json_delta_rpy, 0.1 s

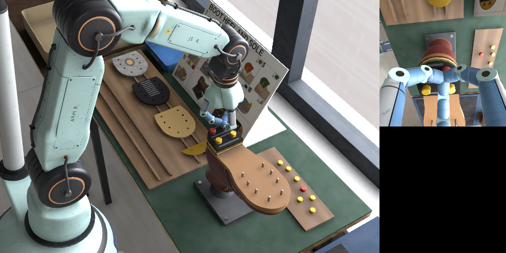R 398 -9 1033, 0 0 -100, 82 -58 0, 0, tips 0 -6 132, 6 4 133, -5 4 133. Base. Camera -130 -738 1947, 35 60 -72, 86 -50 1

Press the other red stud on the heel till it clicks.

{"arm": {"position": {"x": 0.6, "y": 0.2, "z": -5.8}}}
